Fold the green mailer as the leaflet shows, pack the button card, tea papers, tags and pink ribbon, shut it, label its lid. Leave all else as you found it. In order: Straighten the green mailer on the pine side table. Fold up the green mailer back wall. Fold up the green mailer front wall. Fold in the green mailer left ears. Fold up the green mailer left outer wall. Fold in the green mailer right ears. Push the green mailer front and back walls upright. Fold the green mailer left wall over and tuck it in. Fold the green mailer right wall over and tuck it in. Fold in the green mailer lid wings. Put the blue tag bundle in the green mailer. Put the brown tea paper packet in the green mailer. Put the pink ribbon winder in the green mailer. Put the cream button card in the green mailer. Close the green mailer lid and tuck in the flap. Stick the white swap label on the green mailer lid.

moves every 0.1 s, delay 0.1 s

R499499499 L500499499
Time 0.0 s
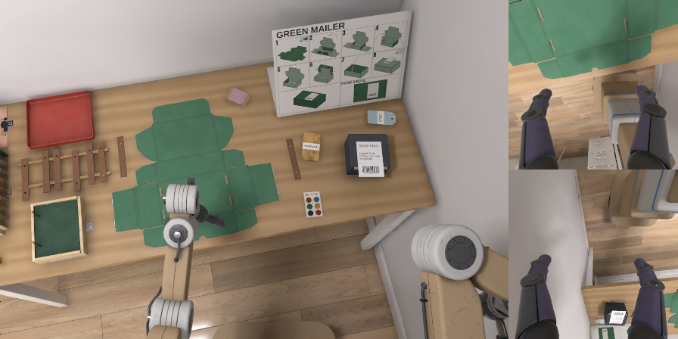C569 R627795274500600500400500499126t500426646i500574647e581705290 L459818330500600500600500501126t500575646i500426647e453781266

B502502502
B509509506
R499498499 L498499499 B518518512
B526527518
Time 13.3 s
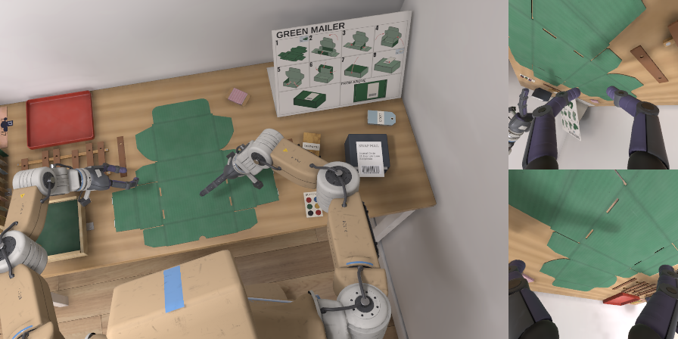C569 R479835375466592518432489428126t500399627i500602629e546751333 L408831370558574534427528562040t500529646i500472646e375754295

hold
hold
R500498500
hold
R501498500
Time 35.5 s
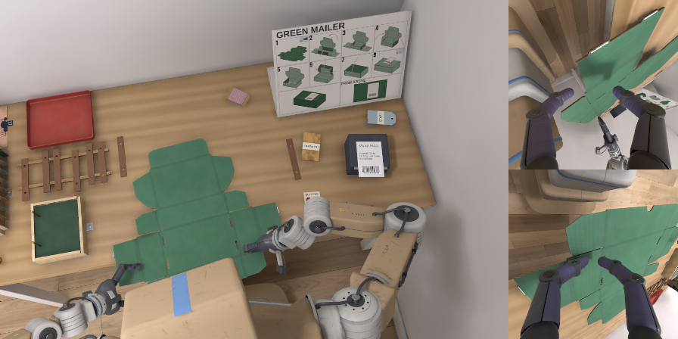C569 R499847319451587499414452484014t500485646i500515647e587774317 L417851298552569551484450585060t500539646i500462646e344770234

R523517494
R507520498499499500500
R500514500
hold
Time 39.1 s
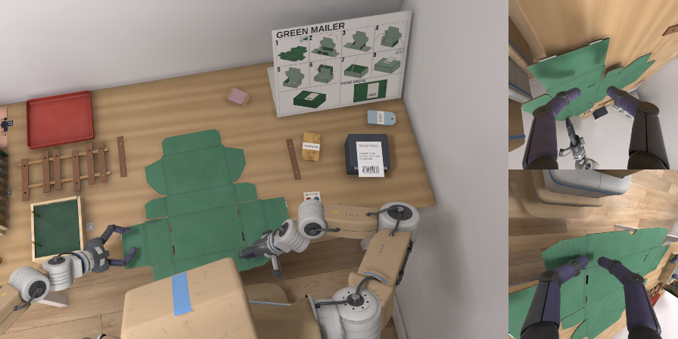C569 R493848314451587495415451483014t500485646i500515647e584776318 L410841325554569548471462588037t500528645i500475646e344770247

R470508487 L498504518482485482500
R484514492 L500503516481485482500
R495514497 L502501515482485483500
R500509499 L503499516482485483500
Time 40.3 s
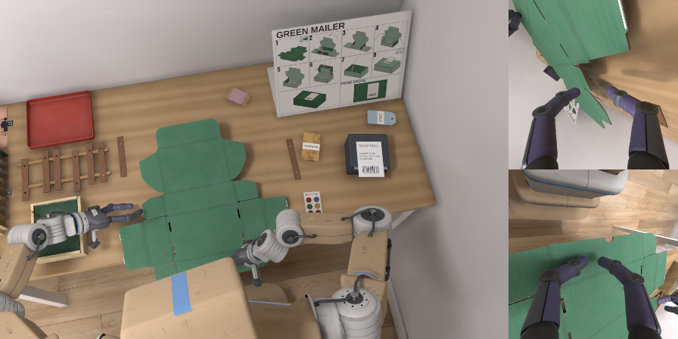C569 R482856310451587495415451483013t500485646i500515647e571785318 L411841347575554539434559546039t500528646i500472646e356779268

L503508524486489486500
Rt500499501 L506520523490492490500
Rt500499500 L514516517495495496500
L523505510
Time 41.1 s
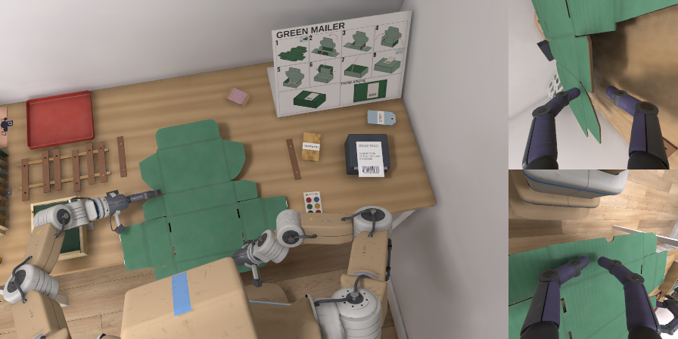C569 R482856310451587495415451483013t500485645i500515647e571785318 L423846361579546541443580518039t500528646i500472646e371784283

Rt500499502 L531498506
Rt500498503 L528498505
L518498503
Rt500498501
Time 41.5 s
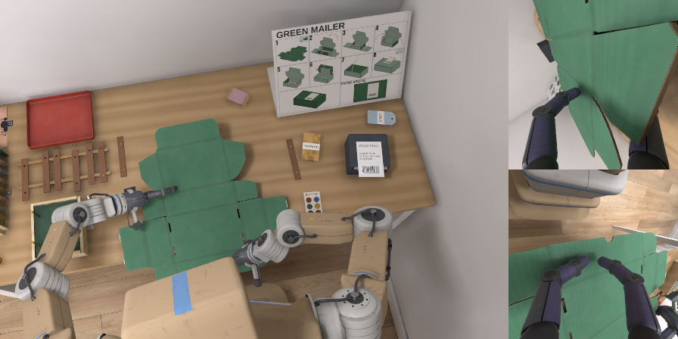C569 R482856310451587495415451483013t500485647i500515647e571785318 L435846364578546541443580518039t500528646i500472646e377786285

Rt500497500 L501499498
Rt500497498 L500499498
Rt500497498
Rt500498498
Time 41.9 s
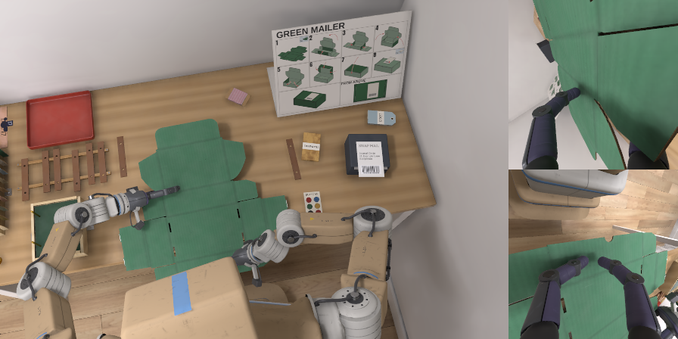C569 R482856310451587495415451483014t500485646i500515647e571785318 L437846364578546541443580518040t500528646i500472646e377787285

hold
Rt500499501 L501498498
Rt500500503
Rt500501504
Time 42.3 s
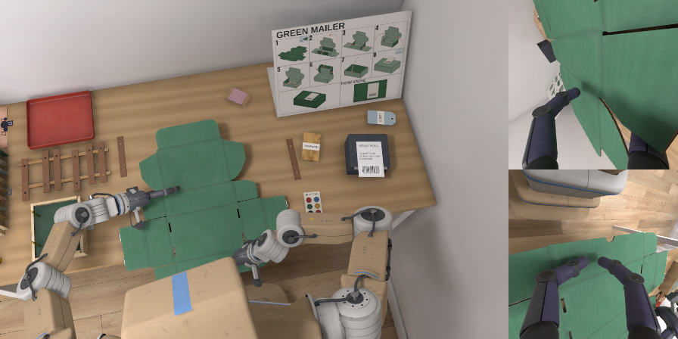C569 R482856310451587495415451483014t500484644i500515647e571785318 L437846364578547541443580518040t500528646i500472646e377787285

Rt500503504 L500498499
Rt500502503
Rt500500501
R500495499t500497498
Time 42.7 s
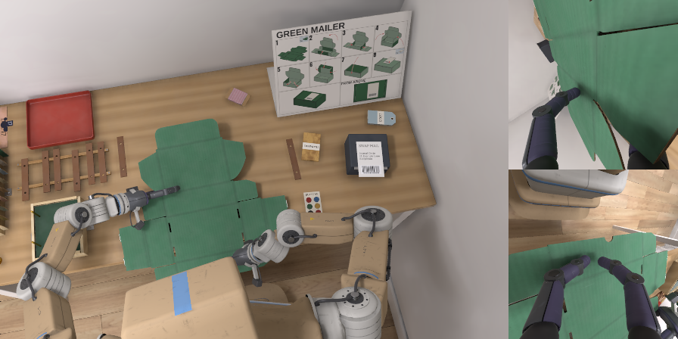C569 R482856310451587495415451483011t500488649i500515647e571785318 L437846364578547541443580518040t500528646i500472646e377787285

R501491499t500492498
R502488500t500492497
R501488502t500492497
R494484509504502501500t500500499
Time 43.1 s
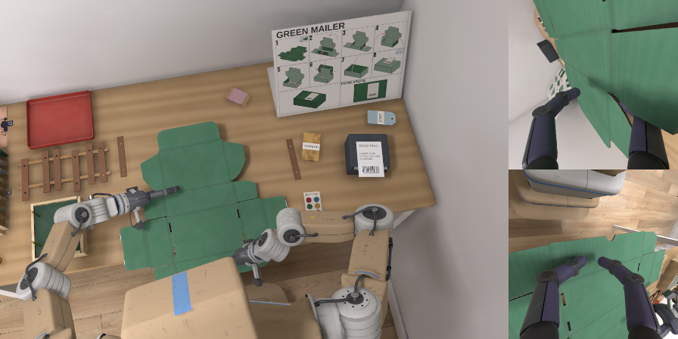C569 R483853310451587495415451483018t500481646i500515647e571784319 L437846364578547541443580518040t500528646i500472646e377787285

R486481516508504502500t500504501
R481486518512506503500t500505502e488499505
R478493518514508504500e487506500 Lt500501500
R478498517516509504500t500502500
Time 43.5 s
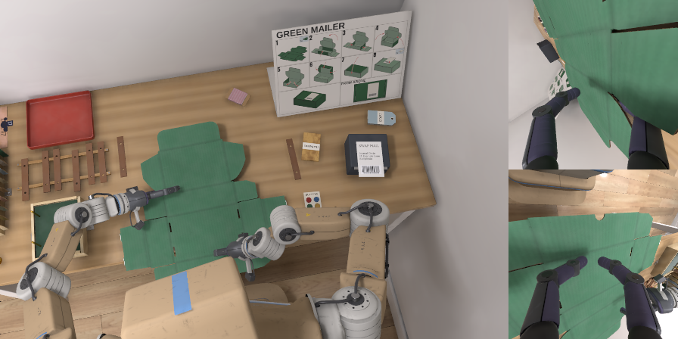C569 R477847318448585509415450482015t500484646i500515647e568782321 L437846364578546541443580518040t500528646i500472646e377787285

R477499517516509504500
R478499516516509504500
R477499516516510504500e483509496
R478501517516510503500e474501504 Lt500499500
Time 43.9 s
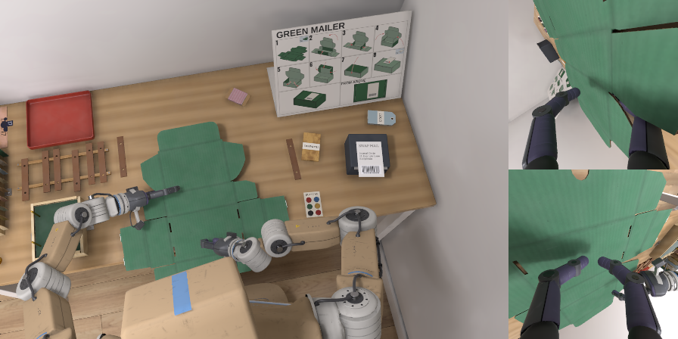C569 R467847326447578534415450482014t500485646i500515647e563788319 L437846364578546541443580518041t500529646i500472646e377787284

R479503517516509503500
R487508512512506503500
R494512507507504502500
R499512502
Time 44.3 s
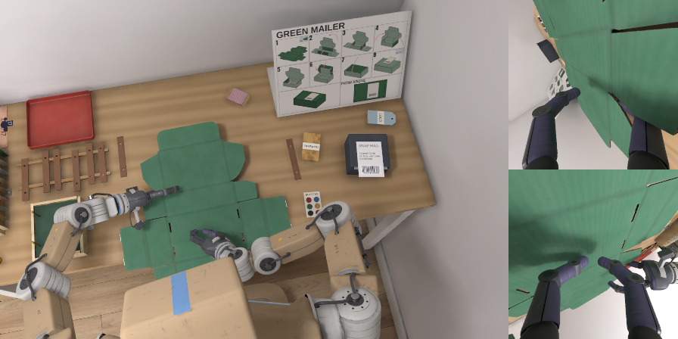C569 R460850332449568553415451482014t500485646i500515647e551787321 L437846364578546541443580518040t500529646i500472646e377787285

R500509499
R501509498t500497502
R501509498t500494503
R500507498t500489505 L502496495505504502500t500498500
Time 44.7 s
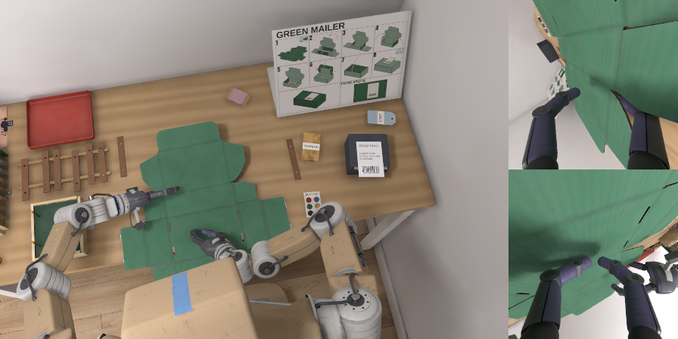C569 R460853333450567554415451482008t500490644i500515647e548787321 L437846363578546541443580518042t500530646i500472646e377787284

Rt500484506 L502495490510509505500
R499505497t500479506 L502494487513512507500t500497500
Rt500475506 L502493486513513507500t500496500
Rt500474506 L502491485513513507500t500495500
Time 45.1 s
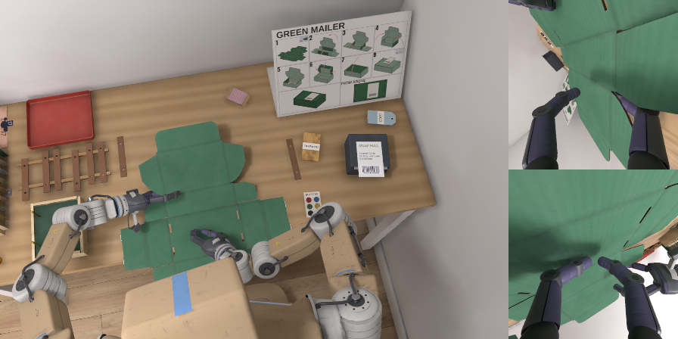C569 R460853333450567555415450482009t500490644i500515647e548787321 L437845361580546539441574533043t500531646i500472646e375786284

Rt500474506 L502490485512513507500
Rt500474506 L502492489508509505500t500495499
Rt500475506
Rt500476506
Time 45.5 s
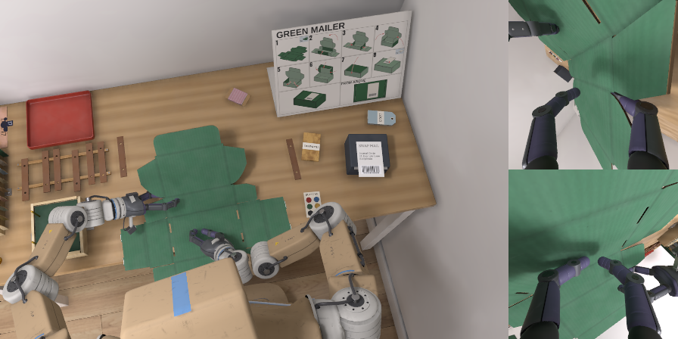C569 R459852333449567555415450482012t500486644i500515647e548787321 L438842356582547533443562554041t500529647i500472646e371784283

Rt500478506 L501499498500500500500t500496499
Rt500479506
Rt500480506 L501498497t500496499
Rt500481506 L501494490503504502500
Rt500482506 L502490482506508504500
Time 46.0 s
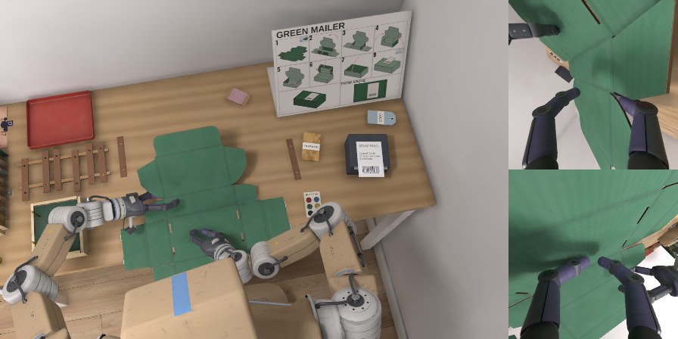C569 R459852333449567555415450482011t500487644i500515647e548787321 L438842355582547532443561555040t500528646i500472646e371784282

L502490476507510506500
L502491473507510506500
L502494473507508505500t500497499
Rt500480506 L503497472505505503500
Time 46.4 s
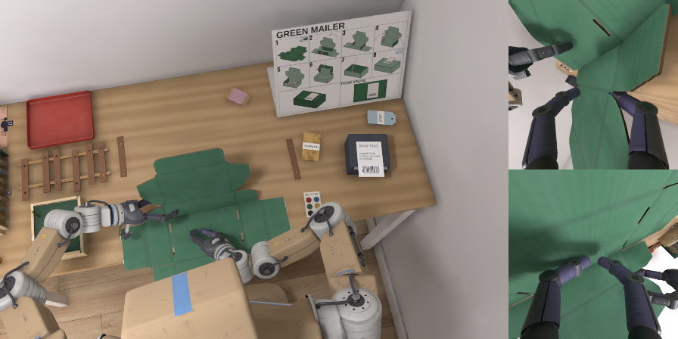C569 R460853333449567555415450482010t500488644i500515647e548787321 L438838348583549527447552567040t500528646i500472646e366782279

L504502473503498501500
Rt500479506 L505505474501492500500
L505508475499488498500t500497499
Rt500478506 L506512475497488497500
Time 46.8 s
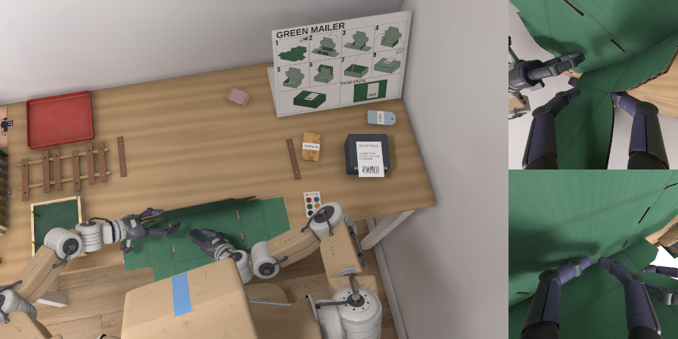C569 R460852333449567555415450482010t500488644i500515647e548787321 L440838339581549532445546569040t500529646i500472646e360785269

Rt500477506 L504515478496490498500
L503515481496493498500
Rt500478506 L502508491t500499500
L501505494t500500499
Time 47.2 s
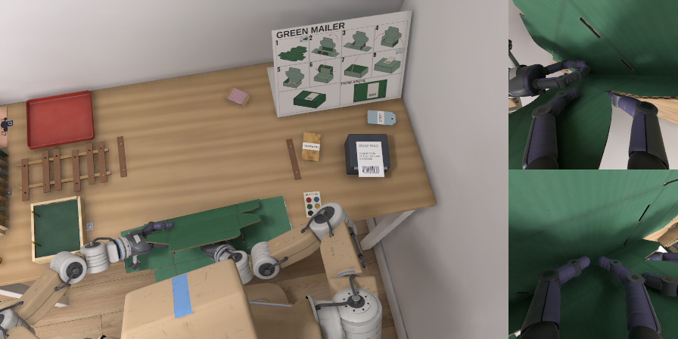C569 R460852333449567555415450482012t500487645i500515647e548787321 L442842332578547542437549560038t500526645i500472646e359789258

Rt500479506 Lt500501500
hold
Rt500480506 L499502498t500507501i500495500
R501508500 L495493509497499500500t500514501i500490500
L489483523497498500500t500515501
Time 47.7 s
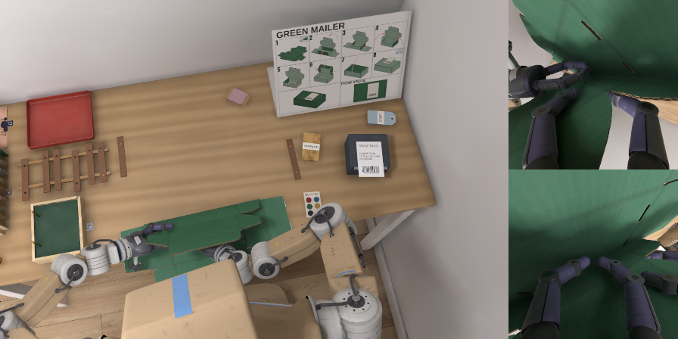C569 R460852333449567554415450482012t500487645i500515647e548787321 L442842331577547543437549560039t500527645i500472646e359790257

R502508500t500480506 L478485531498498500500t500514500
L469491531t500505500
L461492516t500499500
Rt500478506 L457487501500500501500t500496500
